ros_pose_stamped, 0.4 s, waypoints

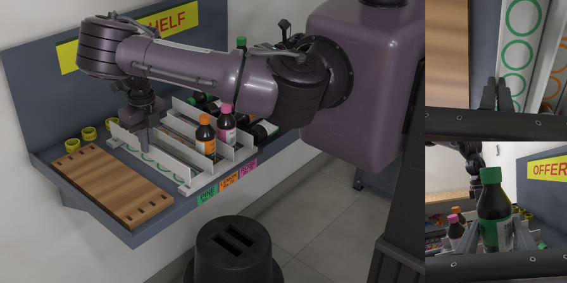R 502 -151 171, 26 97 -1, 97 -26 0, 48. L 515 197 62, -1 0 -100, 0 -100 0, 3. Base. Camera -314 784 743, 59 -58 -56, -71 -70 -2
right_pose: {position: {x: 0.5019, y: -0.1510, z: 0.1706}, orientation: {x: -0.564, y: -0.431, z: -0.558, w: 0.430}}
right_gripper: {position: 0.0480}
left_pose: {position: {x: 0.5149, y: 0.1969, z: 0.0618}, orientation: {x: -1.000, y: 0.002, z: 0.006, w: 0.000}}
left_gripper: {position: 0.0031}
base: {forward: 0.0000, left: 0.0000, turn_left: 0.000}

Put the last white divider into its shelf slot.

right_pose: {position: {x: 0.5016, y: -0.1509, z: 0.1711}, orientation: {x: -0.563, y: -0.430, z: -0.559, w: 0.431}}
right_gripper: {position: 0.0411}
left_pose: {position: {x: 0.5158, y: 0.1969, z: 0.0511}, orientation: {x: -1.000, y: 0.002, z: 0.005, w: 0.001}}
left_gripper: {position: 0.0001}
base: {forward: 0.0001, left: -0.0002, turn_left: 0.000}
